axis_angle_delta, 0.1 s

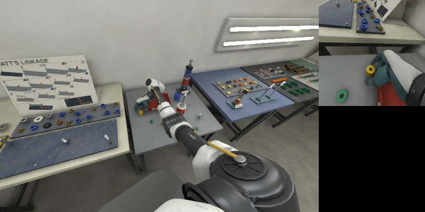R 582 -219 25, -32 28 -91, 67 75 0, 34, tips 15 14 124, 15 81 126, 6 44 74, -10 40 66, -22 39 59. Base. Head -32 43. Camera 106 -48 636, 56 -39 -74, -53 -85 5

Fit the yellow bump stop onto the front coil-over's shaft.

position: 0.0 0.0 0.0; gripper: 3.0; thumb: 0.0 0.2 0.0; index: 0.0 -0.4 0.0; middle: 0.0 0.0 0.0; ring: 0.0 0.0 -0.1; little: 0.0 0.0 0.0
head: 0.1 0.0
